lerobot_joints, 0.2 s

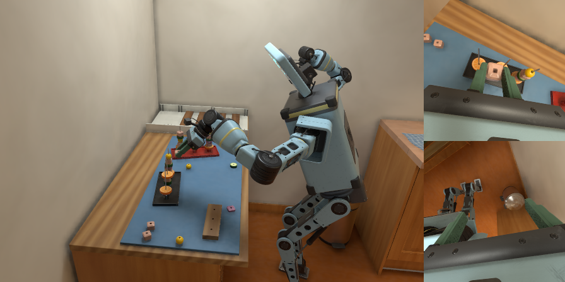R joints 89 118 -10 135 -37 116 -142, 157 -396 1195, 0 0 -100, 1 -100 0, 110. L joints 116 75 -74 110 -124 84 62, 561 483 1104, 63 33 -70, 48 -88 2, 28. Torso joints 421. Base. Camera 29 1569 1761, 30 -84 -45, -94 -34 2
{"right_j1.pos": 88.5, "right_j2.pos": 117.8, "right_j3.pos": -9.7, "right_j4.pos": 134.6, "right_j5.pos": -37.0, "right_j6.pos": 115.6, "right_j7.pos": -141.5, "right_grip.pos": 100, "left_j1.pos": 115.6, "left_j2.pos": 74.8, "left_j3.pos": -73.6, "left_j4.pos": 110.5, "left_j5.pos": -124.1, "left_j6.pos": 83.8, "left_j7.pos": 62.0, "left_grip.pos": 25, "t1.pos": 421.2, "forward.pos": 0.0, "left.pos": 0.0, "turn_left.pos": 0.0}

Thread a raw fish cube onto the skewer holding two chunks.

{"right_j1.pos": 88.5, "right_j2.pos": 117.7, "right_j3.pos": -9.7, "right_j4.pos": 134.6, "right_j5.pos": -37.1, "right_j6.pos": 115.7, "right_j7.pos": -141.6, "right_grip.pos": 100, "left_j1.pos": 114.3, "left_j2.pos": 77.7, "left_j3.pos": -72.9, "left_j4.pos": 107.5, "left_j5.pos": -123.5, "left_j6.pos": 80.6, "left_j7.pos": 58.1, "left_grip.pos": 23, "t1.pos": 421.3, "forward.pos": 0.1, "left.pos": 0.1, "turn_left.pos": 0.0}
